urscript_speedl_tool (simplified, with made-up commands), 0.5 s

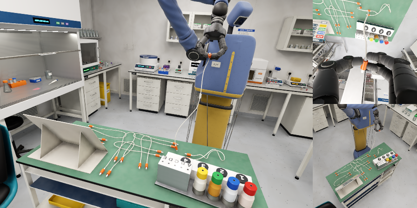R 275 91 875, -19 87 -46, 96 7 -25, 6, tips 0 -15 158, 15 13 161, -15 14 161. Base. Camera 718, 2 38 92, 100 -6 0

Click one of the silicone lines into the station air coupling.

speedl(in_tool([-0.031, -0.003, -0.053, 0.00, 0.00, 0.00]), a=5)
rq_move(255)
set_thumb([0.000, 0.006, -0.002])
set_index([0.000, -0.006, -0.002])
set_middle([0.000, -0.004, -0.002])
set_base([0.000, 0.000, 0.000])
